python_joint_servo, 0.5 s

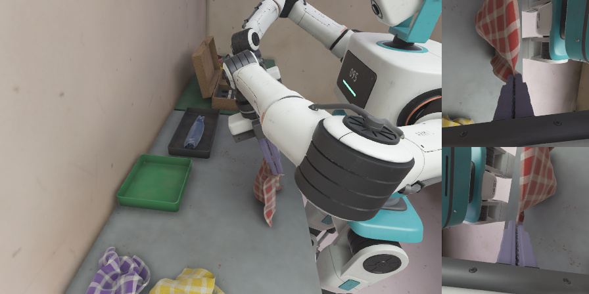R joints 119 25 -115 105 138 -78 -26, 311 -70 230, -42 8 -91, 91 3 -41, 2. L joints 104 39 -96 110 -56 96 -12, 309 142 230, -41 -1 -91, -90 -11 41, 2. Torso joints 388. Base. Camera 408 623 624, 7 -81 -58, -99 -12 4
right.servo_j([2.075, 0.441, -2.007, 1.841, 2.412, -1.363, -0.455])
right.gripper.move(0.002)
left.servo_j([1.807, 0.676, -1.683, 1.920, -0.979, 1.679, -0.210])
left.gripper.move(0.002)
torso.move(0.388)
base.move(0.000, 0.000, 0.000)

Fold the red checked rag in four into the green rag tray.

right.servo_j([1.959, 0.382, -2.090, 1.709, 2.255, -1.250, -0.538])
right.gripper.move(0.000)
left.servo_j([1.703, 0.623, -1.757, 1.782, -1.190, 1.580, -0.334])
left.gripper.move(0.000)
base.move(0.000, 0.000, 0.001)
